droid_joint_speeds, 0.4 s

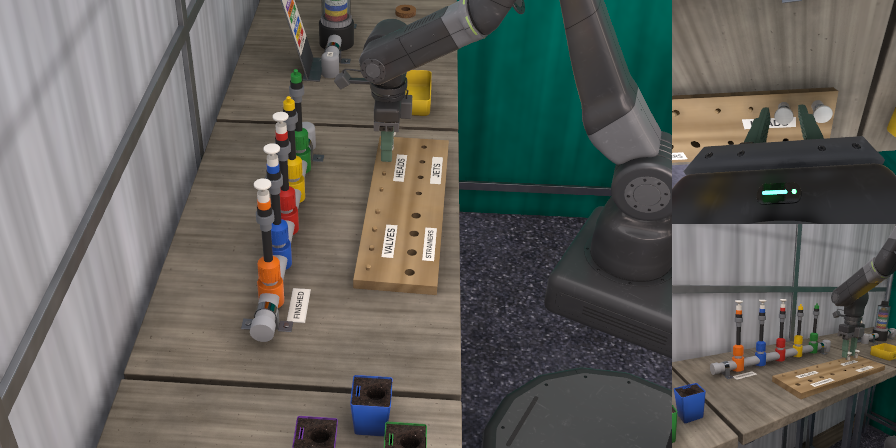R joints -13 36 88 0 56 -13, 547 46 47, 0 -1 -100, 45 -89 0, 40. Torso joints 404. Base. Camera -189 1369 1063, 43 -66 -62, -84 -53 -1

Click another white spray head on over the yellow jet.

[0.01, 0.00, 0.00, 0.02, 0.00, -0.02, 0.84, 0.000, 0.000, 0.000, 0.000]
